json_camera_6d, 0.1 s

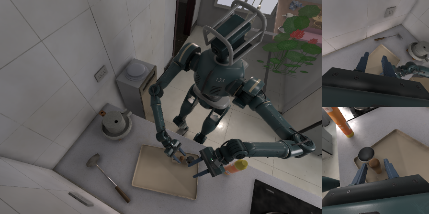R 134 333 978, 61 74 29, -63 67 -40, 48. L 145 281 664, -71 57 41, -36 -80 49, 38. Base. Camera 1101, 0 -52 -85
{"right": {"position": [0.134, 0.333, 0.978], "rotation": [0.485, -0.060, -0.872, -0.629, 0.669, -0.396], "gripper": 0.048}, "left": {"position": [0.145, 0.281, 0.664], "rotation": [-0.601, -0.203, -0.773, -0.358, -0.796, 0.488], "gripper": 0.038}, "base": [0.000, 0.000, 0.000]}

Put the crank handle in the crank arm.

{"right": {"position": [0.138, 0.339, 0.982], "rotation": [0.486, -0.060, -0.872, -0.629, 0.668, -0.397], "gripper": 0.048}, "left": {"position": [0.145, 0.281, 0.664], "rotation": [-0.601, -0.204, -0.773, -0.358, -0.796, 0.488], "gripper": 0.038}, "base": [0.000, 0.000, 0.000]}
